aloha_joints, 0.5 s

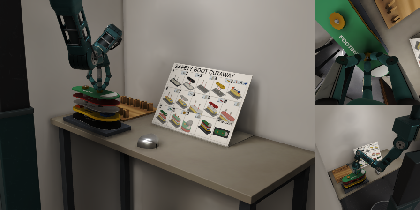R joints -38 18 93 41 -104 105, 348 300 246, 1 0 -100, 59 -81 0, 15, tips 0 -16 153, 15 8 153, -13 8 151. Torso joints 839. Base. Camera -418 -1321 662, 53 80 -27, 84 -55 0
[-0.668, 0.308, 1.615, 0.720, -1.816, 1.825, 0.10, 0.000, -0.016, 0.153, 0.015, 0.008, 0.153, -0.013, 0.008, 0.151, 0.839, 0.000, 0.000, 0.000]

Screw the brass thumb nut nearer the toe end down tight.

[-0.784, 0.140, 1.828, 0.216, -1.305, 2.829, 0.10, 0.000, -0.015, 0.153, 0.014, 0.008, 0.153, -0.014, 0.008, 0.153, 0.838, 0.000, 0.000, 0.000]
